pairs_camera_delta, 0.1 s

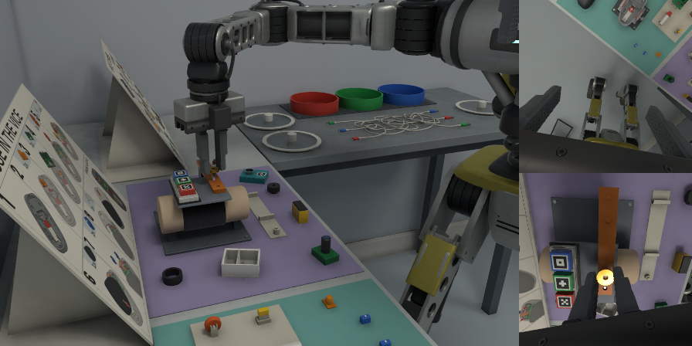R -82 -15 835, 1 91 41, 83 -23 50, 21. L 286 -123 427, 1 91 41, -67 -30 68, 110. Base. Camera 454, -1 -91 -41

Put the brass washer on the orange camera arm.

R: position x=+0 y=+6 z=+3 grip=-21 | base forward=+0 left=+0 turn_left=+0.0
